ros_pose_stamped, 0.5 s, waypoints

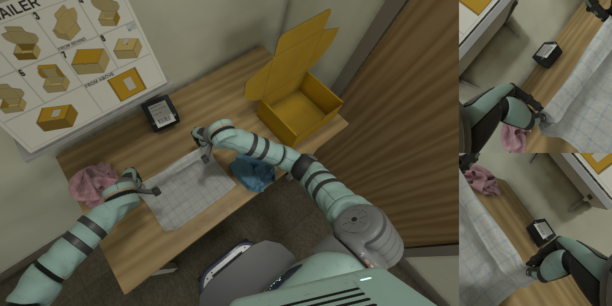R 554 -148 131, 0 0 -100, 99 17 0, 0, tips 11 33 104, 18 43 106, 3 42 105. L 555 101 131, 0 0 -100, -98 22 0, 0, tips 14 -34 104, 19 -45 106, 2 -38 104. Base. Camera 196 24 897, 32 -28 -91, -60 -80 3
right_pose: {position: {x: 0.5535, y: -0.1485, z: 0.1312}, orientation: {x: 0.646, y: 0.763, z: -0.002, w: 0.000}}
right_gripper: {position: 0.0000}
right_thumb: {thumb_x: 0.0112, thumb_y: 0.0335, thumb_z: 0.1043}
right_index: {index_x: 0.0184, index_y: 0.0430, index_z: 0.1057}
right_middle: {middle_x: 0.0028, middle_y: 0.0425, middle_z: 0.1051}
left_pose: {position: {x: 0.5552, y: 0.1006, z: 0.1312}, orientation: {x: 0.625, y: -0.780, z: -0.001, w: 0.002}}
left_gripper: {position: 0.0000}
left_thumb: {thumb_x: 0.0143, thumb_y: -0.0338, thumb_z: 0.1039}
left_index: {index_x: 0.0194, index_y: -0.0446, index_z: 0.1060}
left_middle: {middle_x: 0.0024, middle_y: -0.0381, middle_z: 0.1043}
base: {forward: 0.0000, left: 0.0000, turn_left: 0.000}

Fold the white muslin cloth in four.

right_pose: {position: {x: 0.5730, y: -0.1490, z: 0.1152}, orientation: {x: 0.646, y: 0.763, z: -0.001, w: 0.001}}
right_thumb: {thumb_x: 0.0150, thumb_y: 0.0551, thumb_z: 0.0946}
right_index: {index_x: 0.0160, index_y: 0.0279, index_z: 0.0988}
right_middle: {middle_x: 0.0038, middle_y: 0.0355, middle_z: 0.1011}
left_pose: {position: {x: 0.5748, y: 0.1012, z: 0.1143}, orientation: {x: 0.626, y: -0.780, z: 0.000, w: 0.001}}
left_thumb: {thumb_x: 0.0155, thumb_y: -0.0539, thumb_z: 0.0948}
left_index: {index_x: 0.0161, index_y: -0.0286, index_z: 0.0987}
left_middle: {middle_x: 0.0039, middle_y: -0.0330, middle_z: 0.1015}
base: {forward: 0.0000, left: 0.0001, turn_left: 0.000}
